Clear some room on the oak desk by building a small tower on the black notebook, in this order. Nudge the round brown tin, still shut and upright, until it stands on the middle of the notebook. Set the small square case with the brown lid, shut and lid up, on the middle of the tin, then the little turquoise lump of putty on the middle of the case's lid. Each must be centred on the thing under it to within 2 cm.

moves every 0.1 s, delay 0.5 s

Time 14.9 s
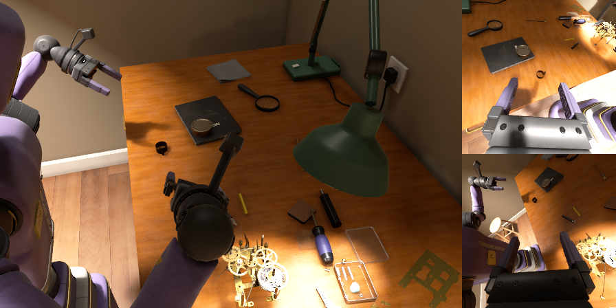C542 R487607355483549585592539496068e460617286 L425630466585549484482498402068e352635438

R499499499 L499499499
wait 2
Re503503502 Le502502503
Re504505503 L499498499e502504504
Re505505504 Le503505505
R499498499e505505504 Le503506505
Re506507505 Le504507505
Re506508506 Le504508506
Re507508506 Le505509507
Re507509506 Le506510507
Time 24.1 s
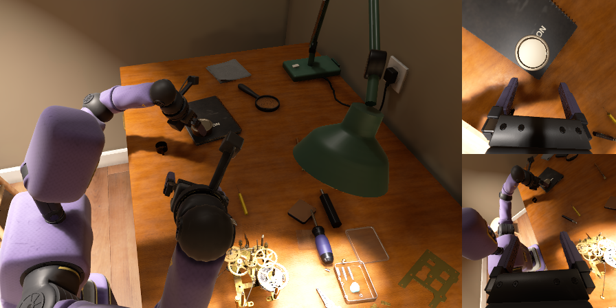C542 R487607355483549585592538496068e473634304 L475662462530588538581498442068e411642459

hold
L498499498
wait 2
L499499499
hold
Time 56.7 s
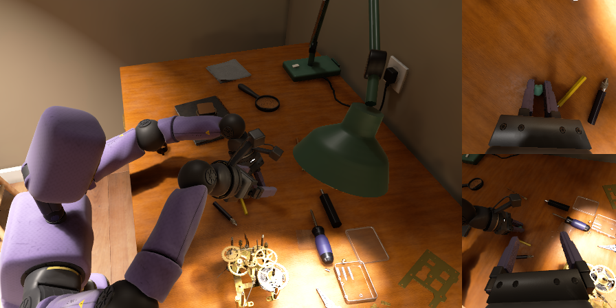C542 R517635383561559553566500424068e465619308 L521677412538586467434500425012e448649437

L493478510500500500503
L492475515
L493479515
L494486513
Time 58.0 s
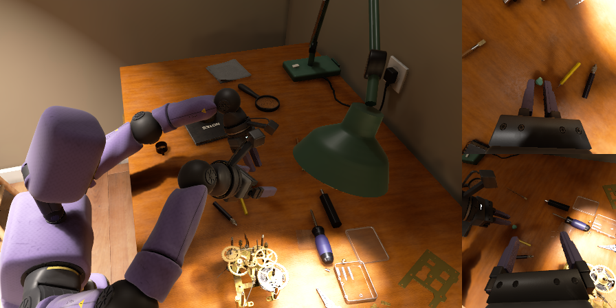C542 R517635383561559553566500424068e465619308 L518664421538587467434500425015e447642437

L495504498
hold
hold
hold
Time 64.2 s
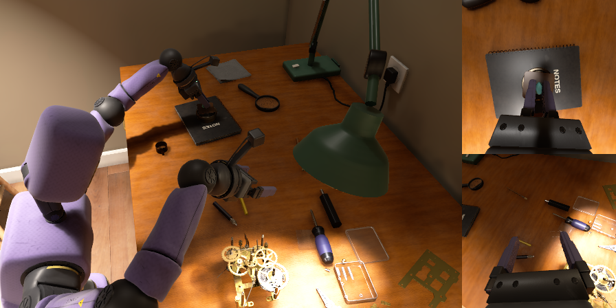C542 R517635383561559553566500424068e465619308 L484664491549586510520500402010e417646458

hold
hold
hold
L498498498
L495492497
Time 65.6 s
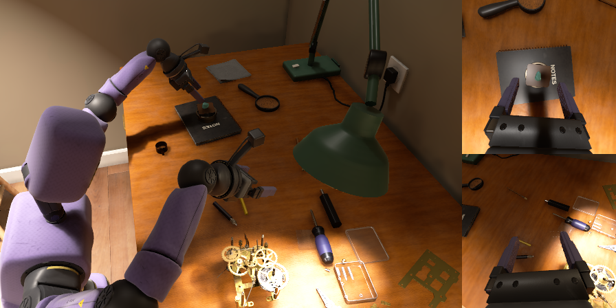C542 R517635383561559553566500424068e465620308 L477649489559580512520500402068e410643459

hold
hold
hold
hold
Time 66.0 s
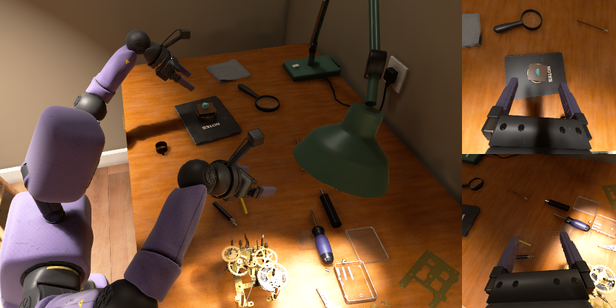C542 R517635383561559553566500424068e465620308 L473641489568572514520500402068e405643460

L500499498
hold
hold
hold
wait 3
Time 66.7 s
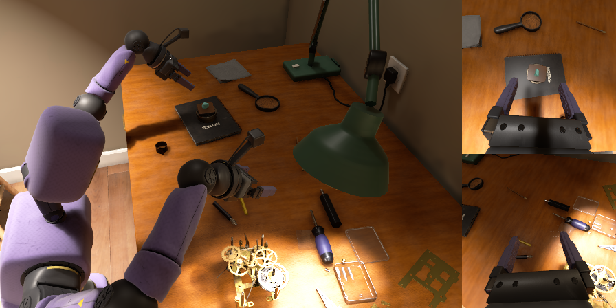C542 R517635383561559553566500424068e465620308 L473640488568572514520500402068e405643460

hold
hold
hold
hold
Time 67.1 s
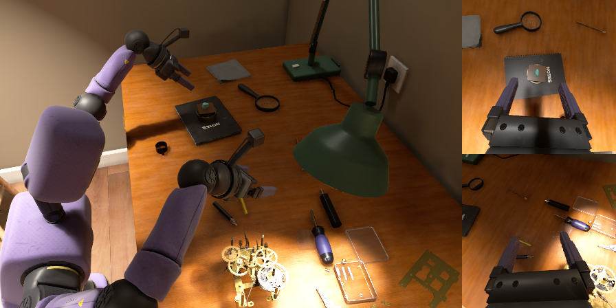C542 R517635383561559553566500424068e465620308 L473641488568572514520500402068e405643460

hold
hold
hold
hold
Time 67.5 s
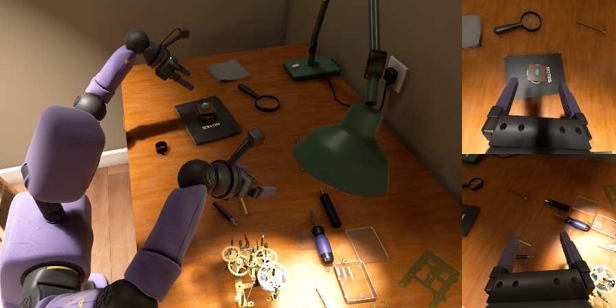C542 R517635383561559553566500424068e465620308 L473641488568572514520500402068e405643460

done
